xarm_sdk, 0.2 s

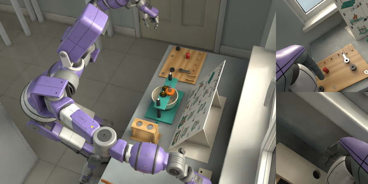R 744 -393 43, 0 0 -100, 99 -16 0, 66, tips 15 6 124, 24 88 126, 6 87 126, -10 40 67. L 401 427 253, 0 0 -100, -100 9 0, 17, tips 15 -25 124, 15 -69 126, 6 -43 74, -10 -40 66. Base. Camera 696 -944 1287, -20 63 -75, 98 20 -8
right.set_servo_cartesian([744.0, -392.6, 43.4, -179.9, 0.0, 80.6])
right.set_gripper_position(584)
right.move_thumb(14.9, 6.3, 124.4)
right.move_index(23.8, 87.5, 125.8)
right.move_middle(6.1, 87.1, 125.8)
right.move_ring(-9.8, 40.3, 66.6)
left.set_servo_cartesian([401.4, 427.3, 253.4, 180.0, -0.1, -95.0])
left.set_gripper_position(146)
left.move_thumb(14.7, -24.7, 124.1)
left.move_index(15.3, -69.2, 125.7)
left.move_middle(6.1, -43.3, 74.1)
left.move_ring(-9.9, -40.1, 65.8)
base.move(0.0, 0.0, 0.0)

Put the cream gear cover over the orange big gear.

right.set_servo_cartesian([745.4, -389.3, 27.4, -180.0, 0.0, 80.5])
right.set_gripper_position(577)
right.move_thumb(14.9, 7.4, 124.4)
right.move_index(23.8, 87.7, 125.8)
right.move_middle(6.1, 86.1, 125.8)
right.move_ring(-9.8, 41.0, 66.1)
left.set_servo_cartesian([401.6, 427.2, 253.2, 180.0, -0.1, -95.0])
left.move_thumb(14.9, -24.5, 125.0)
left.move_index(15.3, -68.7, 125.6)
left.move_middle(5.7, -43.7, 74.0)
left.move_ring(-9.8, -39.8, 65.2)
